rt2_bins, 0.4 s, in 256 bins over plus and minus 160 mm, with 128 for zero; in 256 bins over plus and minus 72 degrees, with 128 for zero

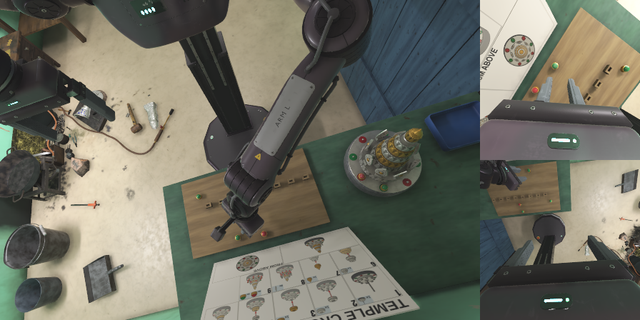R 364 -201 456, 0 0 -100, 0 -100 0, 110. L 569 -22 77, 16 -30 -94, -87 -49 1, 30. Base. Camera 640 101 778, -35 -10 -93, 23 95 -19

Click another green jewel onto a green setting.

0 128 127 128 128 128 128 0 149 109 106 128 128 129 184 128 128 128
